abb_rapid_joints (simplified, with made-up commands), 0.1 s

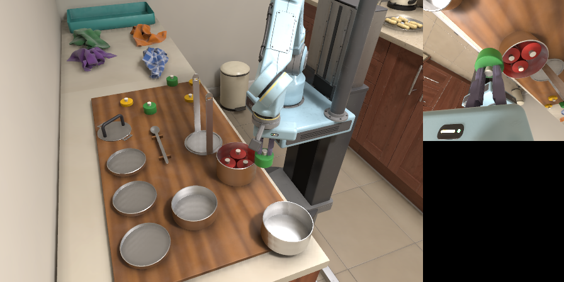R joints -49 32 4 97 -19 61 158, 385 410 1000, 0 0 -100, 87 -50 0, 14. Torso joints 526. Base. Camera 730 971 1544, -27 -74 -62, -94 34 0
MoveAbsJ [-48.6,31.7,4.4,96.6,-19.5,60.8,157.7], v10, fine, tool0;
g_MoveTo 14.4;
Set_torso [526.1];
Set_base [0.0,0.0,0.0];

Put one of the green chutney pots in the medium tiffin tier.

MoveAbsJ [-52.6,37.7,3.8,87.3,-20.5,64.6,159.4], v400, fine, tool0;
g_MoveTo 0.0;
